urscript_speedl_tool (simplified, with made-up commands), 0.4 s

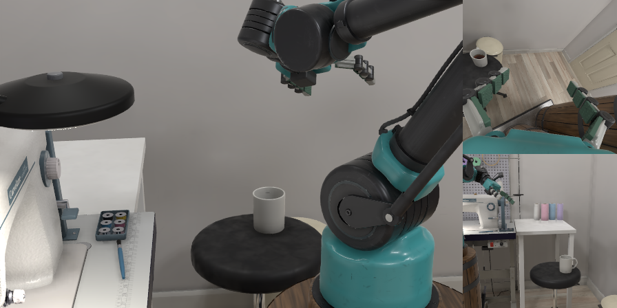R 190 355 1283, 55 55 63, 83 -28 -49, 116. Camera 1374, -1 35 94, 100 2 0

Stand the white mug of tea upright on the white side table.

speedl(in_tool([0.014, -0.015, -0.003, -0.03, -0.07, 0.12]), a=5)
rq_move(9)
